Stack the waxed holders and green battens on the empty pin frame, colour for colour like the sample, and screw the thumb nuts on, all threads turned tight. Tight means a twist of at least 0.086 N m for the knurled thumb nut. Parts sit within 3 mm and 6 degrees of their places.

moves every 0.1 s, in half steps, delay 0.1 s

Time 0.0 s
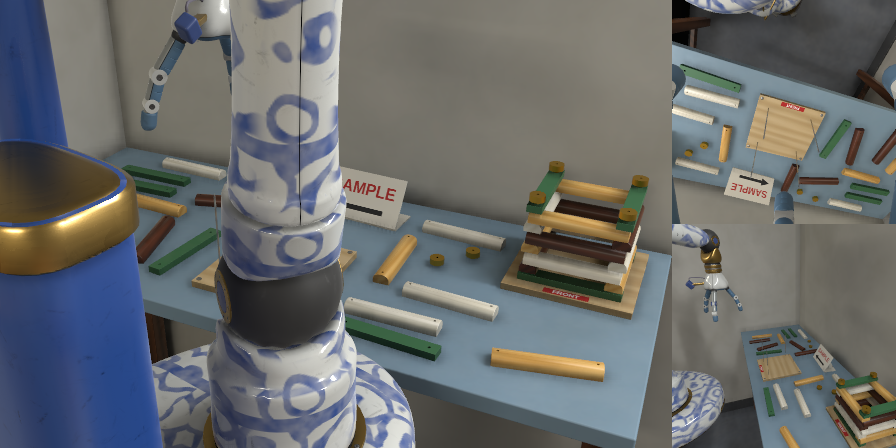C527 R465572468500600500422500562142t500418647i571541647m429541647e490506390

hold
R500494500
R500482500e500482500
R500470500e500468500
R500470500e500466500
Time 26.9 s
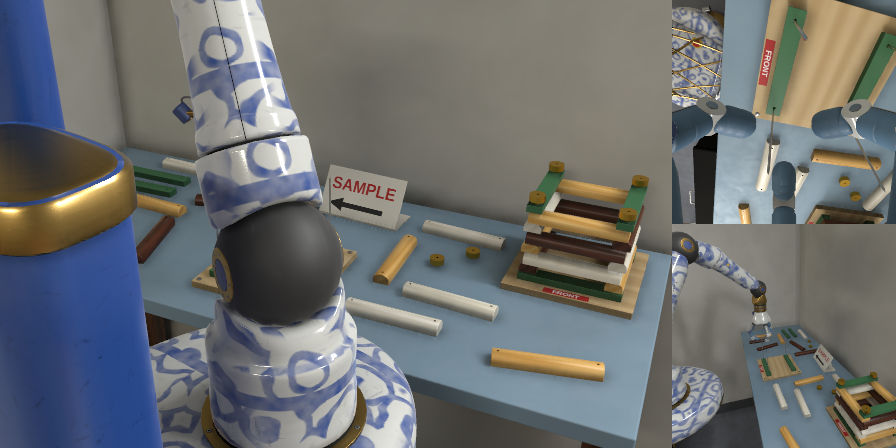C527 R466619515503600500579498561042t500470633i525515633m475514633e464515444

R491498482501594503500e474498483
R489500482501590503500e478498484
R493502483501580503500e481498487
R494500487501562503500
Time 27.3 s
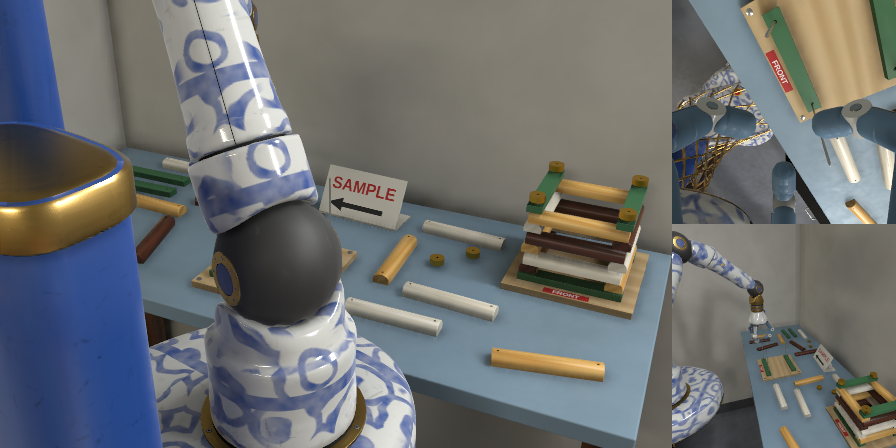C527 R465619511501600500600499500043t500471633i526515633m475514633e460514441

R496500492499542502500
R499500497500520500500
hold
hold
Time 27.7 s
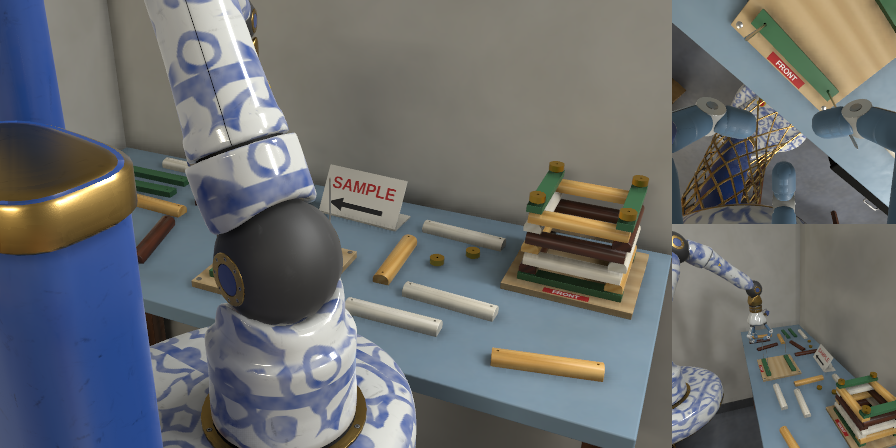C527 R464619510500600500598500480043t500471633i526515633m475514633e458514440

hold
B500502500
B502507500
B504515500
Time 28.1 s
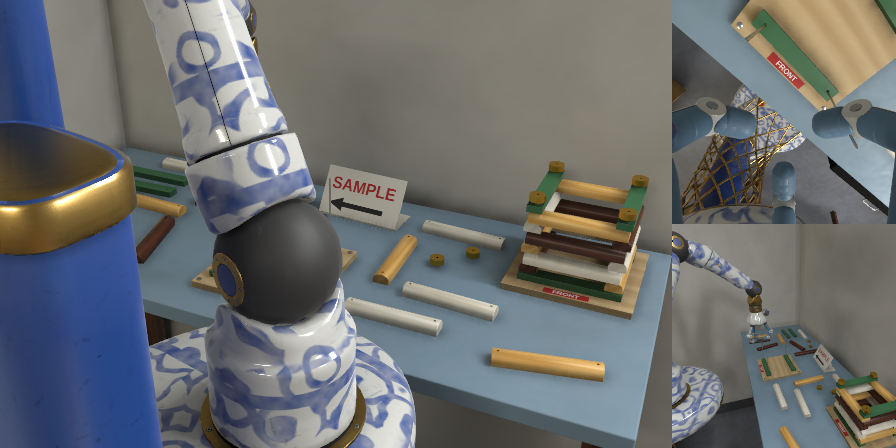C527 R463619511500600500598500481043t500471633i526515633m475514633e458514441

B506523500
B507530500
B508537500
B510543500
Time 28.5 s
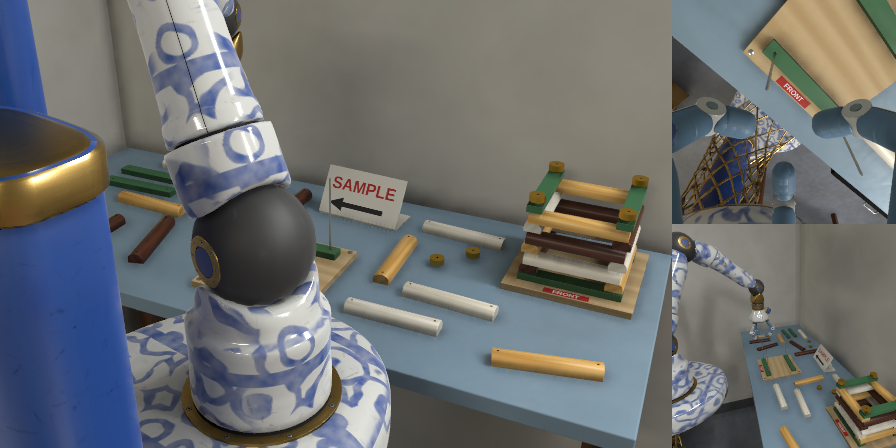C527 R455619521500600500598500481043t500471633i526515633m475514633e450514451

B511547500
R500500500 B512550500
B512552499
B513553499
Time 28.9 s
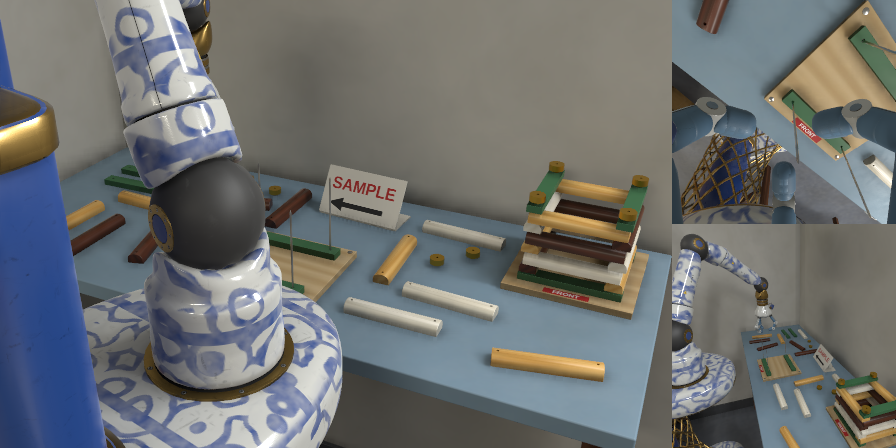C527 R444619536500600500598500481043t500471633i526515633m475514633e440514463

B512552500
B512549500
B511546500
B510541500
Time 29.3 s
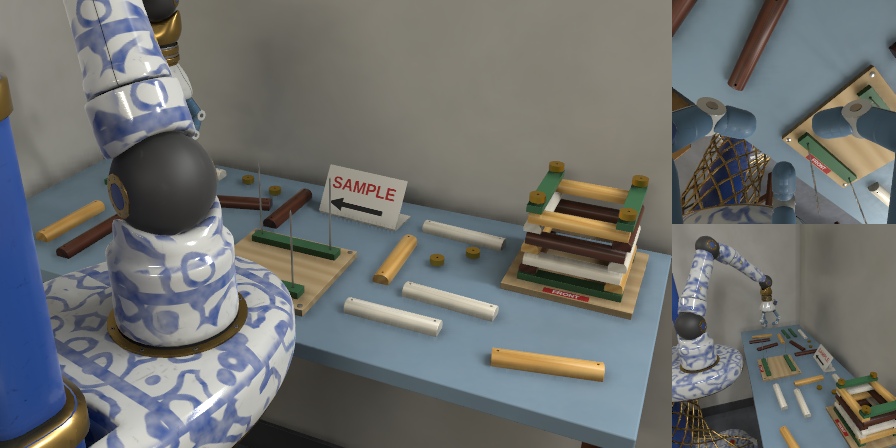C527 R428619555500600500598500481043t500471633i526515633m475514633e423514485

B508535500
B506529500
B505521500
B503513500
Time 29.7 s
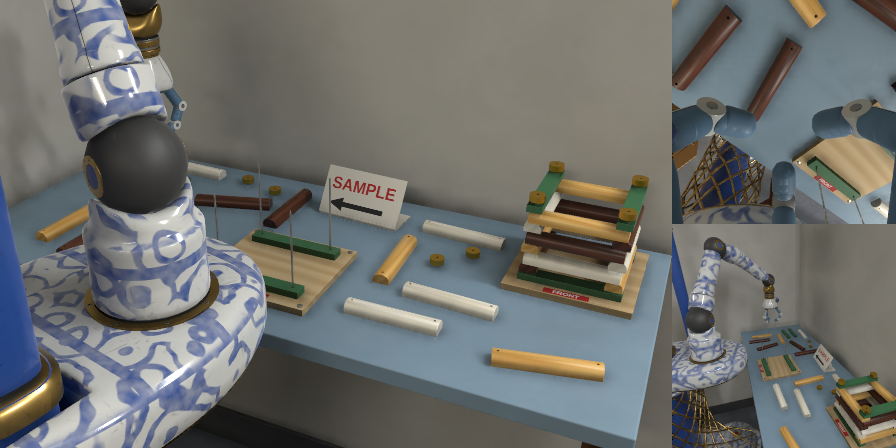C527 R421619565500600500598500481043t500471633i526515633m475514633e416514493

hold
hold
hold
hold
